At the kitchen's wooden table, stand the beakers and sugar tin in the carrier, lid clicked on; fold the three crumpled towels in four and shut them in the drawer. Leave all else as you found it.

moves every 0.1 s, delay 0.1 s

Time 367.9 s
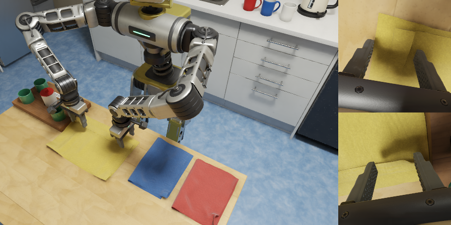C547 R405715435500600500414500551055e365628487 L459717414500600509449508414060e512625378

R500500500500500500460 L504497498500502500500
R499500500500500500460 L508492497499504500500
R498501500 L511488496497507500500
R497501501 L514485495496511500500
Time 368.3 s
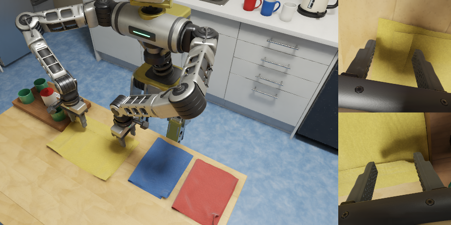C547 R404715435500600500414500551046e365628487 L462714413500600507444506417055e515622377

R496501501500500500460 L518484493495514501500
R496501501500500500484 L520483491495516501495
R496502501 L522485490496517500500
R496502501 L523488489498517500500
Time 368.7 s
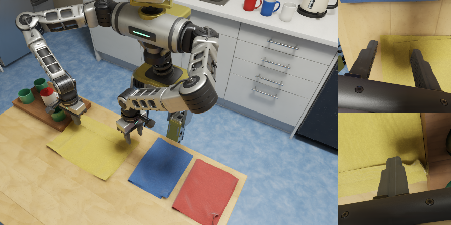C547 R403715436500600500414500551000e365628488 L470707409500600500426500433050e523615376

R496501501 L524491489500517500500
R496501501 L524493489500517499500
R496501501 L524494489500517499500
R496502501 L524494488500517500500e537502503
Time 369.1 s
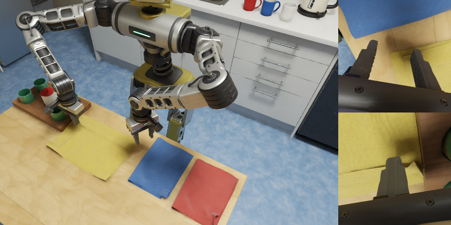C547 R401716436500600500414500551000e364629489 L480703404500600500411500454050e536612376

R496502501 L525495488500517500500e539510505
R496501501 L525495489500518499500e539509506
R496501501 L524494489500518499500e534503508
R496501501 L523495490500517500500e533503510
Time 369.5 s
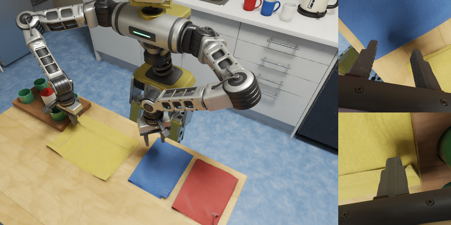C547 R399716436500600500414500551000e364629490 L490701399500600500403500476050e549614378

R497502501 L520496491500515500500e530509511
R498501501 L517497492500513500500e525505510
R498500500 L513497493500510500500e516500508
R498500500 L510497495500506499500e513501506
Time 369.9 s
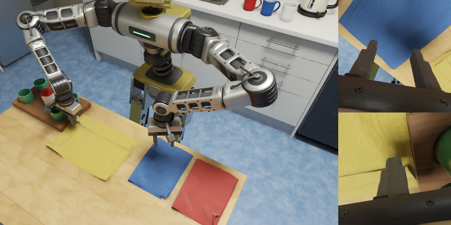C547 R398717437500600500414500551000e364629491 L499699395500600500400500499050e564616383

Le506500502
hold
L500500499
L501501500500500500500
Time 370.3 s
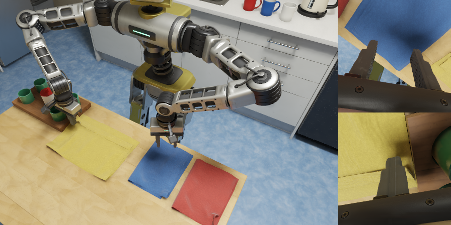C547 R398717437500600500414500551000e364628491 L500699394501600500400501501050e566616384

L500500500
R500500500500500500510
R500503500500500500506
R500505501
